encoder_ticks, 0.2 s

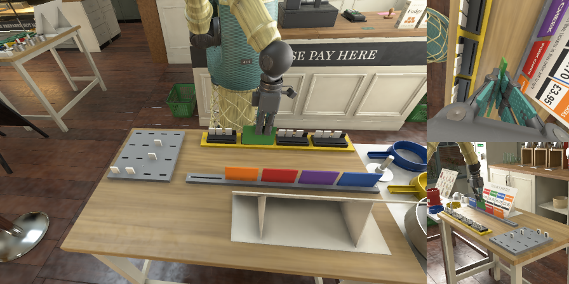R joints 144 2 27 103 -29 -45 139, 721 -16 959, 6 -4 -100, 99 -13 7, 4. Torso joints 544. Base. Camera 1239 -171 1408, -72 -2 -69, 2 100 -6
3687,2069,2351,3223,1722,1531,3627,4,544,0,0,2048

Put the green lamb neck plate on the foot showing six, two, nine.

3695,2011,2380,3237,1739,1563,3679,0,544,0,0,2048
